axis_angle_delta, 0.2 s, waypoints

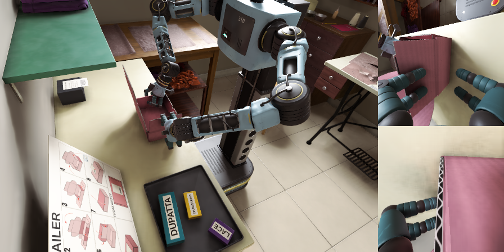R 475 -108 814, 52 -3 -85, -1 100 -4, 8, tips 19 -9 105, 19 15 107, -19 11 104, -19 -10 104. L 472 162 886, -2 -69 -73, 3 73 -69, 48, tips 19 32 115, 19 -32 116, -19 -32 116, -19 32 116. Base. Camera 690 719 1517, -35 -62 -71, -90 42 7

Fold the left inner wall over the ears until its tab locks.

right position: 0.0 0.0 -0.4; rotation: -0.34 -0.88 -0.33 1.7; gripper: 0.6; thumb: 0.0 0.4 -1.1; index: 0.0 -0.2 -0.2; middle: 0.0 -0.6 -0.5; ring: 0.0 0.4 -0.2
left position: 0.0 -3.5 -0.7; rotation: 1.00 0.01 0.00 8.0; gripper: 4.8; thumb: 0.0 0.1 0.0; index: 0.0 0.0 0.0; middle: 0.0 0.0 0.0; ring: 0.0 0.0 0.0
base: 0.0 0.0 0.0
